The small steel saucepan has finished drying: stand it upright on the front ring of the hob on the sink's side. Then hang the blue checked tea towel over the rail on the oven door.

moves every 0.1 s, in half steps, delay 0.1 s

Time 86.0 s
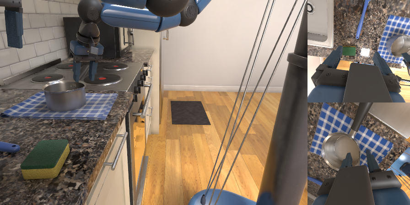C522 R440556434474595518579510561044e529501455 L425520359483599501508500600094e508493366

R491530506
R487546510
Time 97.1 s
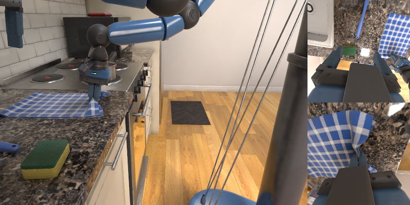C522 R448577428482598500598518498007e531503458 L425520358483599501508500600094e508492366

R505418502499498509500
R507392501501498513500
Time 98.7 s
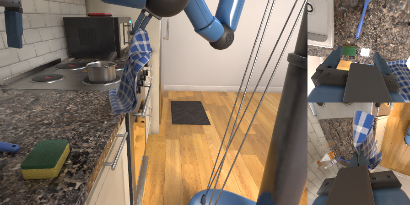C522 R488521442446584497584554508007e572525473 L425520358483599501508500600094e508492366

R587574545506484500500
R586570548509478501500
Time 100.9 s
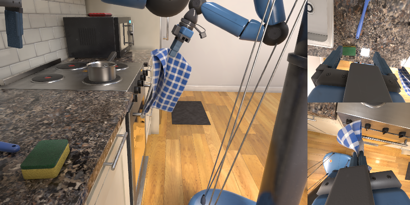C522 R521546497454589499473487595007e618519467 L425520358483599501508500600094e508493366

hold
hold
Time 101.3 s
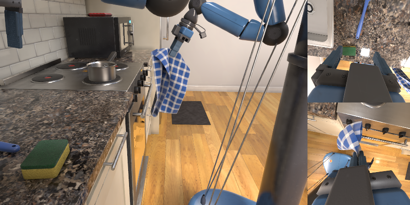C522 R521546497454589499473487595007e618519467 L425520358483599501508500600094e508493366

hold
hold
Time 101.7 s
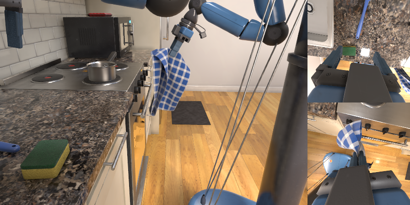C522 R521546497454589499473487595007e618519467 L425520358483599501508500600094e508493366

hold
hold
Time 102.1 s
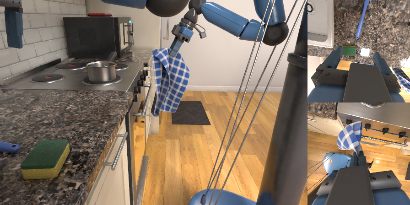C522 R521546497454589499473487595007e618519467 L425520358483599501508500600094e508493366

hold
hold
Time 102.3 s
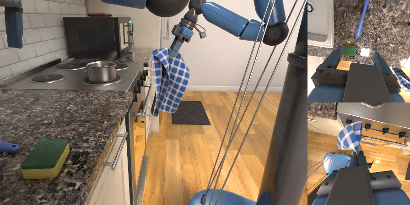C522 R521546497454589499473487595007e618519467 L425520358483599501508500600094e508493366

hold
hold
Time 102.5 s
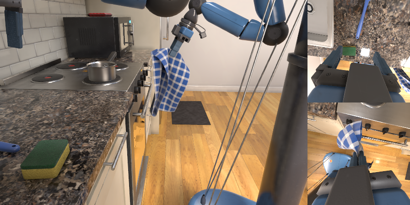C522 R521546497454589499473487595007e618519467 L425520358483599501508500600094e508493366

hold
hold
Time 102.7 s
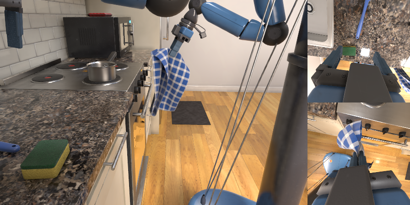C522 R521546497454589499473487595007e618519467 L425520358483599501508500600094e508493366

hold
hold
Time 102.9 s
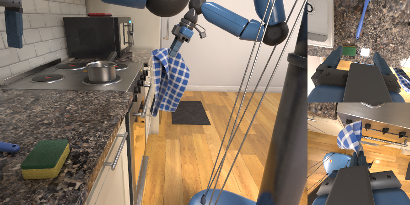C522 R521546497454589499473487595007e618519467 L425520358483599501508500600094e508493366

hold
hold
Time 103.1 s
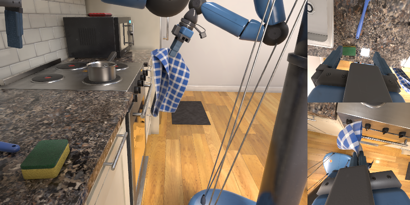C522 R521546497454589499473487595007e618519467 L425520358483599501508500600094e508493366

R497494508506488498500
R493486516514474497500
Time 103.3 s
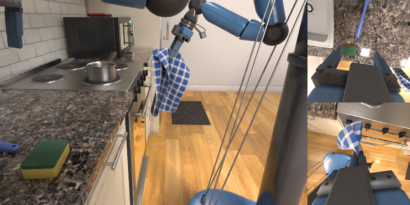C522 R521546497454589499473487595007e618519467 L425520358483599501508500600094e508493366

R490480523522460496500
R487474531528450495500
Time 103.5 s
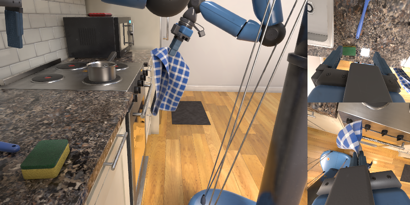C522 R520544498455589499464483592007e615520468 L425520358483599501508500600094e508493366

R484472536530444494500
R481472540531442496500
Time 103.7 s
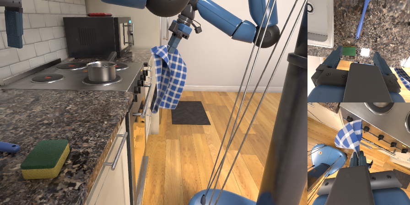C522 R519542502457590500447474581007e609522469 L425520358483599501508500600094e508493366

R472472543532442498500
R463474547532442500500
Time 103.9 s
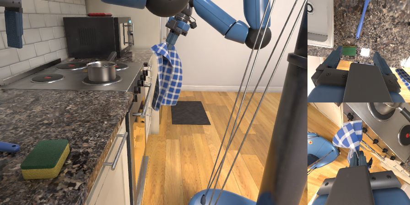C522 R517539506458591502431467564007e603524472 L425520358483599501508500600094e508493366

R450478552531444503500
R442482553527448504500
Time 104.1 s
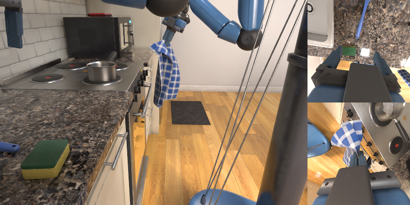C522 R513536511458591503419460543006e596525475 L425520358483599501508500600094e508493366

R451486543521460504500
R466490529515472505500
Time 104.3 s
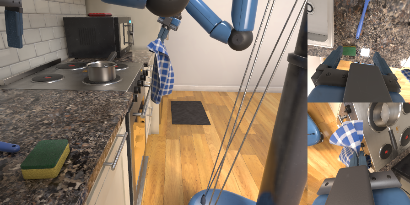C522 R506534517456590504413456521006e588526479 L425520358483599501508500600094e508493366

R484494513508484503500
R497496503
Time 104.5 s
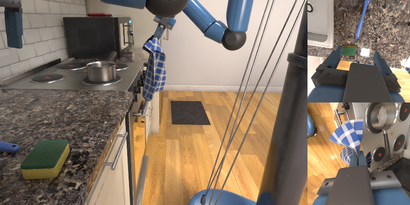C522 R502533521454589504412454509006e585526482 L424520359483599501508500600094e508493366

hold
hold
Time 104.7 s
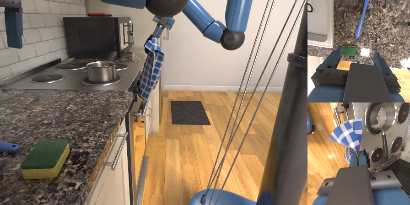C522 R501533521453588504412453506006e584526482 L424520359483599501508500600094e508493366

hold
hold
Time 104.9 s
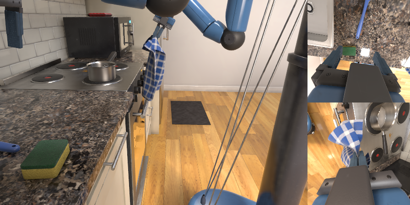C522 R502533521453588504412453506006e584526482 L425520358483599501508500600094e508493366

hold
hold
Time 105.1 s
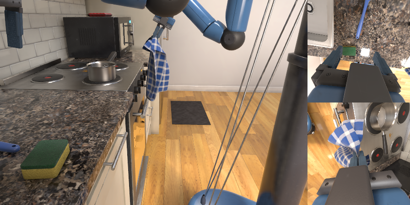C522 R502533521453588504412453506006e584526482 L425520358483599501508500600094e508493366

hold
R481500501
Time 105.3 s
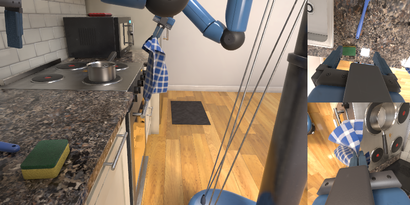C522 R502533521453588504412453507006e584526482 L424520358483599501508500600094e508493366

R460500503
R449502503
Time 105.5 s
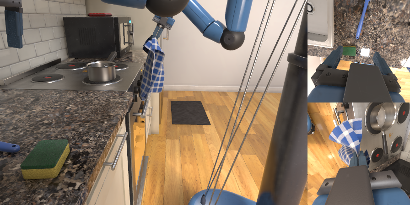C522 R500533521453588504412453507006e583526483 L425520358483599501508500600094e508493366

R444502505
R442500506
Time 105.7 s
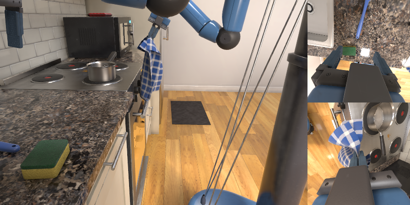C522 R495533521454589504412453507006e579526485 L425520358483599501508500600094e508493366

R448504504
R462518502
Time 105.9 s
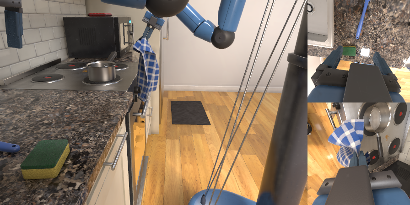C522 R488533522454589504412454507006e574525488 L424520359483599501508500600094e508493366

R477532501
R487540501
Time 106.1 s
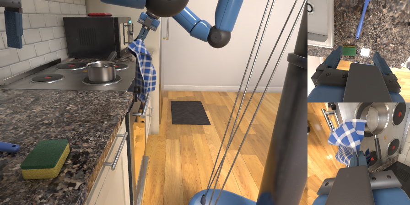C522 R483535523454589504412454507006e571524489 L424520359483599501508500600094e508493366

R496546501
R498548501
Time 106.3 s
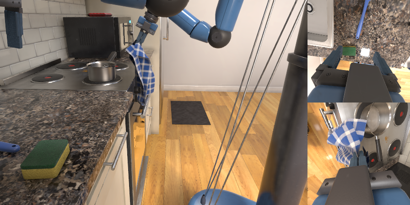C522 R481540523454588504412453507006e572525488 L425520358483599501508500600094e508493366

R500550500
R502554499
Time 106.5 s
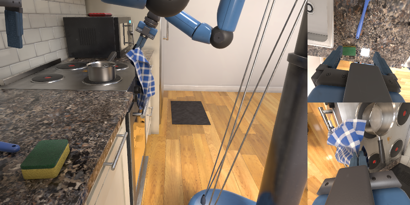C522 R481545523453588504412453507006e574525487 L425520358483599501508500600094e508493366

R503556501
R504558500
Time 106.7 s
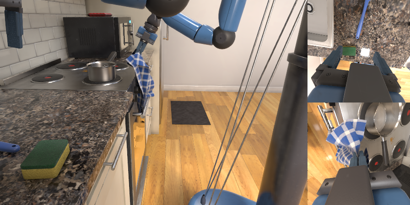C522 R481551523453588504412453506006e576525486 L425520358483599501508500600094e508493366

R506558500
R510560498
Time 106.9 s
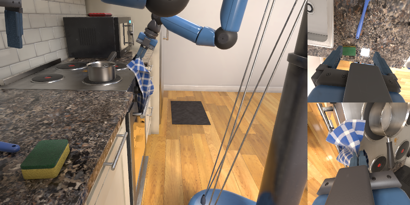C522 R481558523453588504412453507006e578525485 L425520358483599501508500600094e508493366

R512560497
R513560499
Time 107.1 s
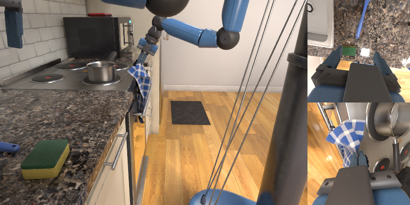C522 R482565523454588504412453507006e580526484 L425520358483599501508500600094e508493366

R514562499
R516562498
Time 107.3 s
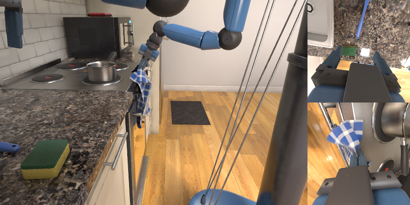C522 R484572522453588504412453507006e582526483 L425520358483599501508500600094e508493366

R519560499
R519560499
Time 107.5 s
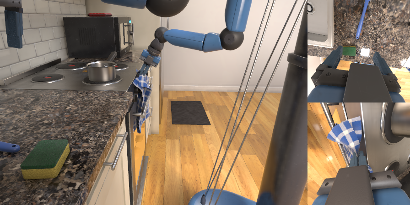C522 R485579522453588504412453507006e583526482 L425520358483599501508500600094e508493366

R521560498
R523560499
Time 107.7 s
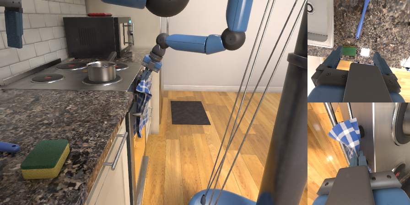C522 R487586522453588504412453507006e584526482 L425520358483599501508500600094e508493366

R527558498500502500500
R540552497500504500500
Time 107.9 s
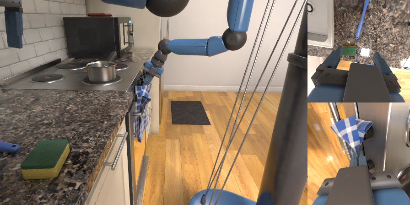C522 R490593522453588504412453507006e586526481 L425520358483599501508500600094e508493366

R552546496499506498500
R549546498501506497500
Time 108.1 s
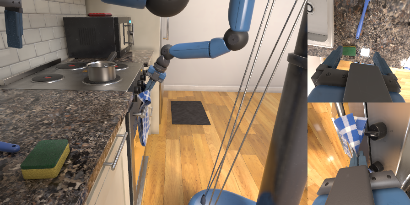C522 R494599522454588504412453508006e588526480 L424520358483599501508500600094e508493366

R540552497501506497500
R523558499501506497500
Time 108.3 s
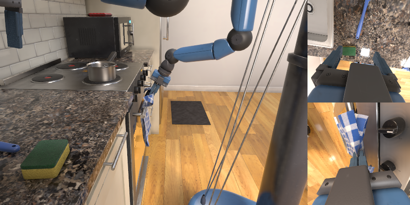C522 R499604521454589505412454510006e590526478 L425520358483599501508500600094e508493366

R508562499499504498500
R500560500499504498500
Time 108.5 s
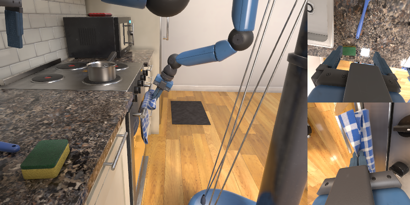C522 R502611521455589506412455512006e590526478 L425520358483599501508500600094e508493366

R501560502
R503560501499502498500
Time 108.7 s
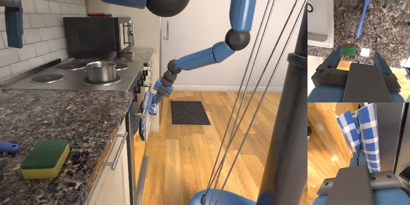C522 R502617521456589507412455514006e587526480 L425520358483599501508500600094e508493366

R502556499499504498500
R500550500
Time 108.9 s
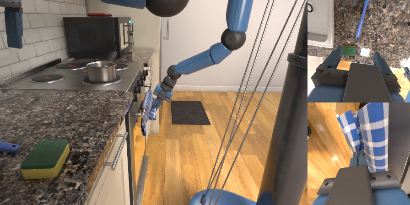C522 R502624521456590507412456515006e584526482 L424520358483599501508500600094e508493366

R500540500502502499500
R502522499
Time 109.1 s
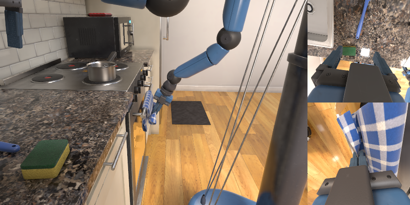C522 R502630521456590507412456516006e580526485 L425520358483599501508500600094e508493366

R502506499
hold
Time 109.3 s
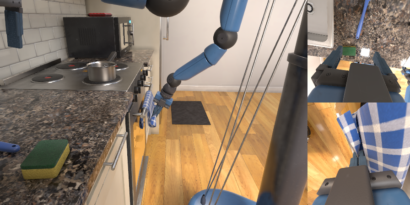C522 R503633521457590508412456516006e577525486 L424520358483599501508500600094e508493366

hold
hold
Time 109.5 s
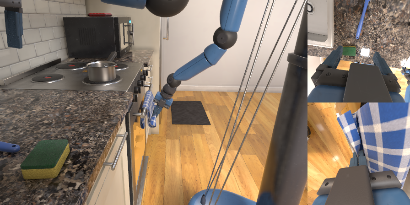C522 R502633521457590508412456516006e577525486 L424520358483599501508500600094e508493366

hold
hold
